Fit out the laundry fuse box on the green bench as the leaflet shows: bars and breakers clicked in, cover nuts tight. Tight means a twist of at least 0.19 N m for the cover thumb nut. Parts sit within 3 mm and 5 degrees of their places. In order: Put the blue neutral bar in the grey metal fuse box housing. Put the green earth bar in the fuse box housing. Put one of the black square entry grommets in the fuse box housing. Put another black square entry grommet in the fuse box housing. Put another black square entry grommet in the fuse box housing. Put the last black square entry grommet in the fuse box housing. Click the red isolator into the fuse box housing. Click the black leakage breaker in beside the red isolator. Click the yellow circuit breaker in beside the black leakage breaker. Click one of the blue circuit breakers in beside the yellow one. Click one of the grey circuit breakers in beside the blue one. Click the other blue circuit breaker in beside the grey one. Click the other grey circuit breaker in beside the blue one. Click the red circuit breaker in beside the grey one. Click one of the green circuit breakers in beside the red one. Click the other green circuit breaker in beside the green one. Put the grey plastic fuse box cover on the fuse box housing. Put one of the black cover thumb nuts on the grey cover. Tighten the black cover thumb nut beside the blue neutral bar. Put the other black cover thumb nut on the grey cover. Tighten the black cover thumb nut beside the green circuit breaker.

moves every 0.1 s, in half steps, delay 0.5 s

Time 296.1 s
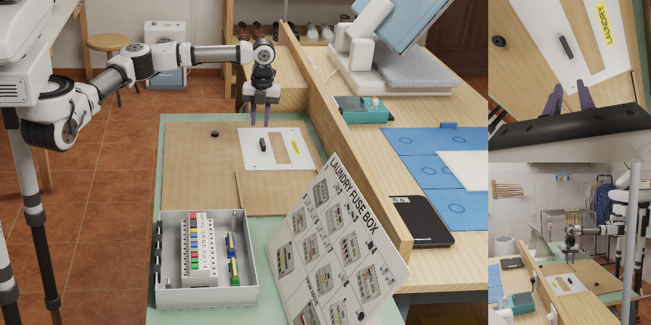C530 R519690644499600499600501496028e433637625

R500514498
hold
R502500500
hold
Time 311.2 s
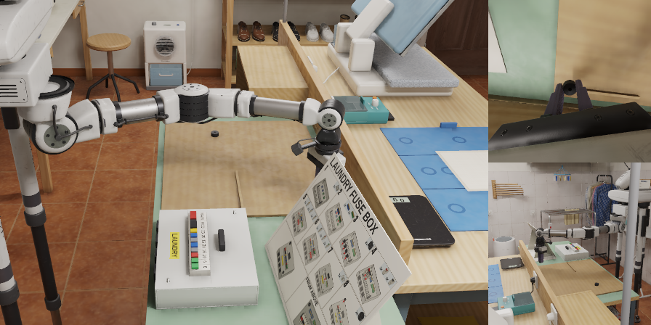C530 R560703572500600500454500589023e471647587

R489500493498416500500
R481502490500416500500
R471502487500414500500
R462500483498414500500
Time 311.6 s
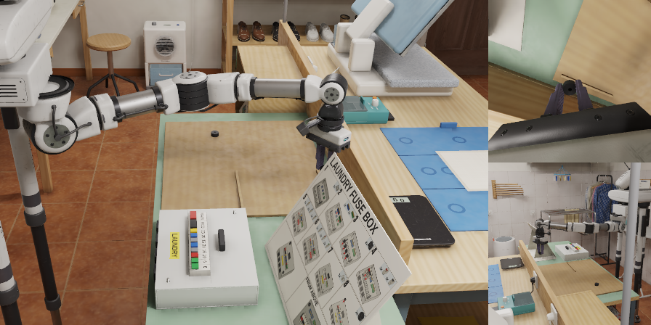C530 R560688572500600500422500562023e471639586

R456500478498414500500
R449500475498416500500
R445502471498416500500
R443500471498414502500
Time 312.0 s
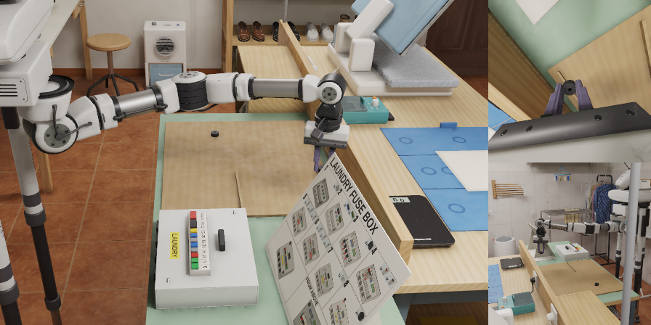C530 R557688570500600501400500507023e469640591

R441500471498414502500
R443500471498414500500e477510530
R443500471498414500500
R443502471498414500500
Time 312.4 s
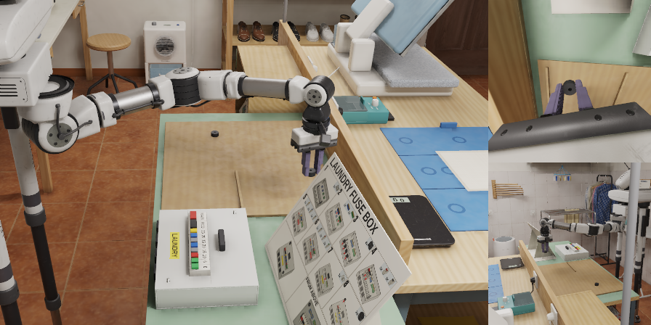C530 R547688565501600500415501448023e463641600

R441502471498414502500
R441502469498416502500
R443500469498416500500
R443500469498414500500
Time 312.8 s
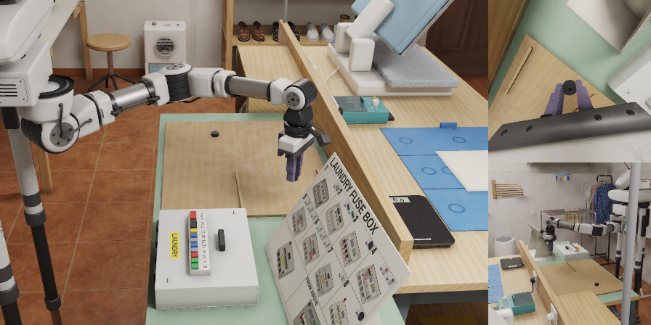C530 R535688559501600500461500408023e458642606

R443500471498414500500
R443502471498414502500
R445502473500414502500
R449500475500414502500e491492507
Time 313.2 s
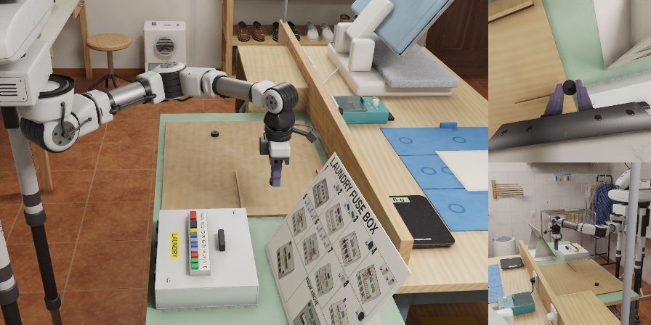C530 R523688553500600500520500402023e454641611

R456500478498416500500e491494507
R462502481498416500500e491494507
R473514486498420500500e494498505
R481530490500428502500
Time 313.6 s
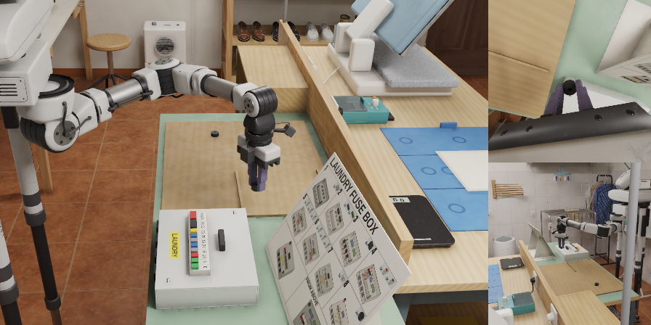C530 R511689547500600500574500432023e450640613

R489546493500446500500
R494554497500468500500
R496538498498486500500
R500516500
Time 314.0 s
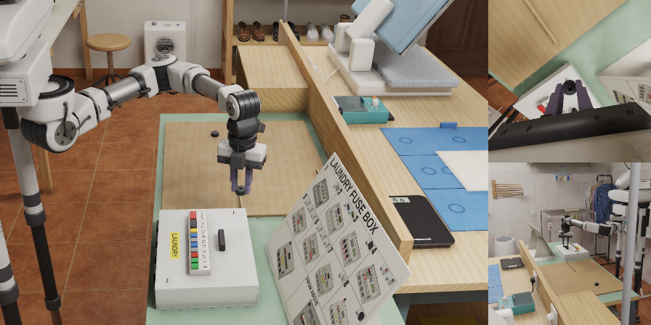C530 R502689543500600500599500486023e449639615

hold
hold
hold
hold
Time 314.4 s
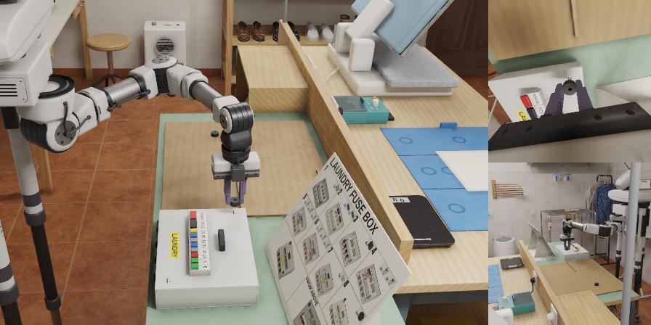C530 R500698541500600500598500520023e449642615

hold
R500506502
R502510502
R502512502
R500512500
R500512500
R500514500500508500500
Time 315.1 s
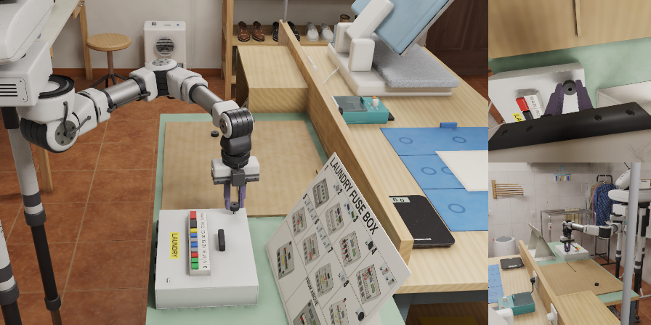C530 R500699541500600500598500520023e448642615

R500514500500548500500
R500506498500594500500
R500506498502618502500e504514498
R500506498502622500500
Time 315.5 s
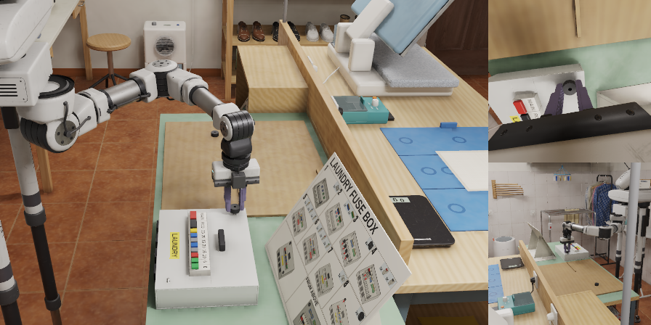C530 R500701542500600500598500520023e448643616

R500506498502622500500
R500506498502624502500
R500506498502624502500
R500506498502624502500
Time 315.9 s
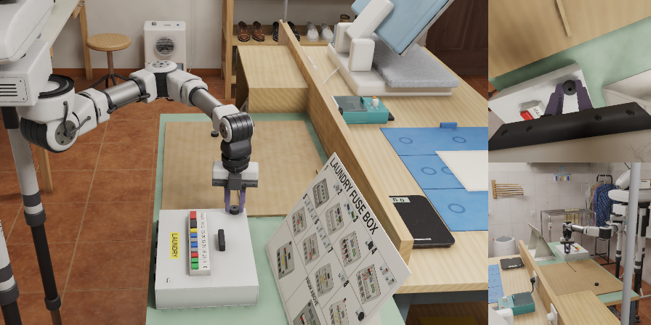C530 R501702542500600500597500477023e448645616

R498504498502624500500
R498504498502624500500e502508498
R498504500502624500500
R498504500502622500500
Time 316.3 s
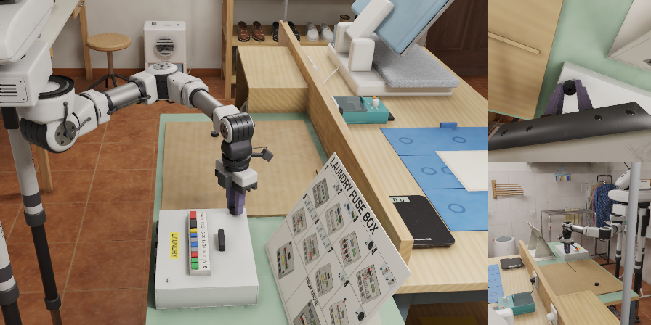C530 R501702542500600500545500410023e449645615

R498504500504622500500
R498504500504624500500
R498504500504624500500
R498504502502624500500
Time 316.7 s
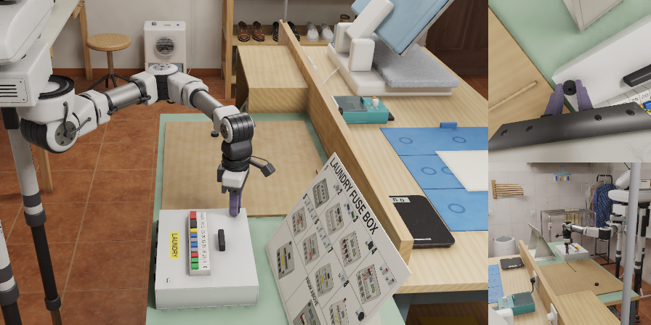C530 R501702541500600499459499409023e449647615

R500504502502624500500
R500504502502622500500
R500504502502622500500
R500504502504624498500
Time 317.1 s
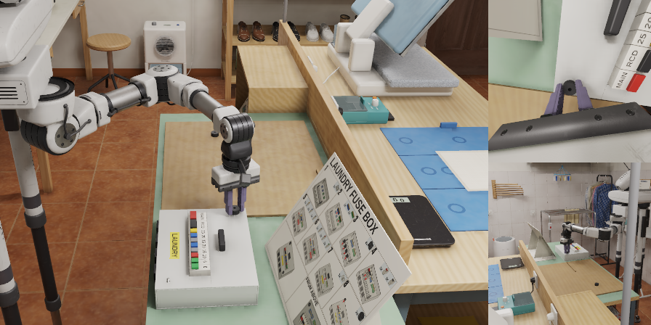C530 R501702541500600499404500473023e449647615

R502504502502624498500
R502504502502622500500e502510500
R502504502502622500500
R502504502502624500500
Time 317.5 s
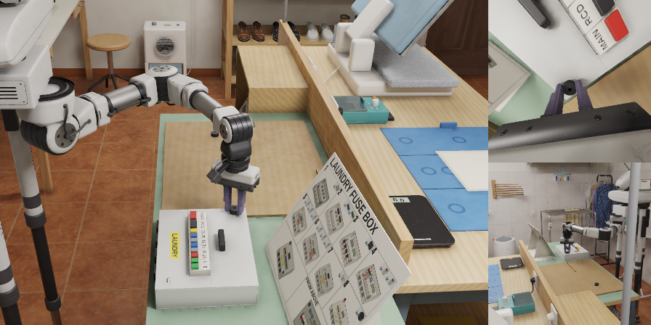C530 R500702541500600499418500557023e449647615

R502504500502624500500
R502504500502616498500
R502504500502574498500
R502504500502530498500
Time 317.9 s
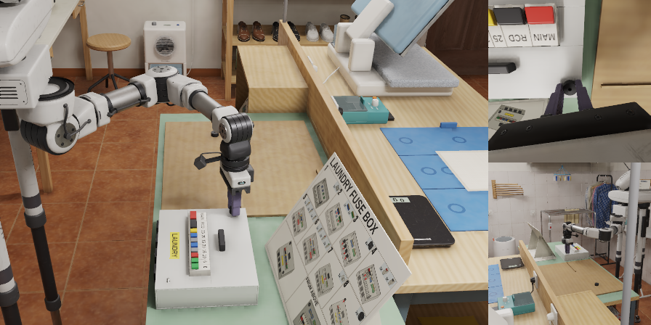C530 R500702541500600499491501600023e448648616

hold
hold
R502504498502500500510
hold
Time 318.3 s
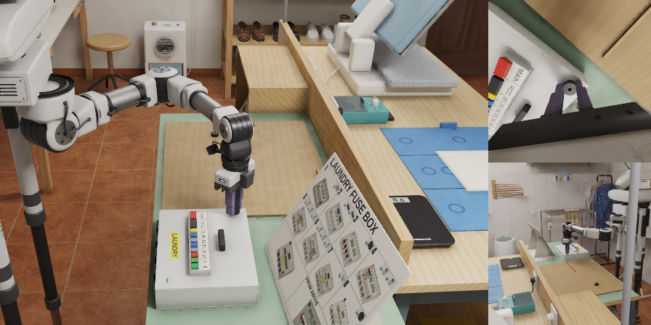C530 R500702542500600499567501574023e448648616

hold
hold
R500500500500492498500
R498496500500452500500e500504500
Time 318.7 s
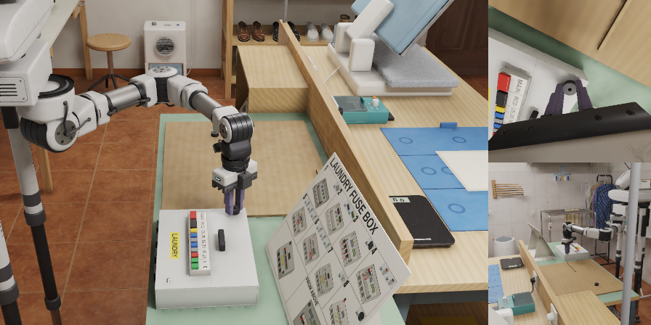C530 R500702542500600500571501570023e449648616

R500496500500406500500
R500498498498382500500
R500498500498378500500
R500498500498376500500
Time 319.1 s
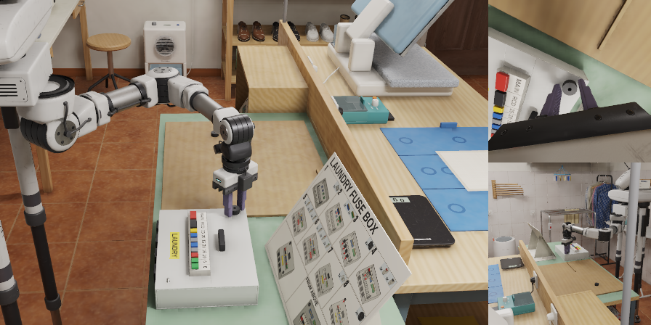C530 R500703541500600500570500571033e449648615

R500500500500376500500e502502500
R500502500500378500500
R500500500500378500500
R500500500498376500500
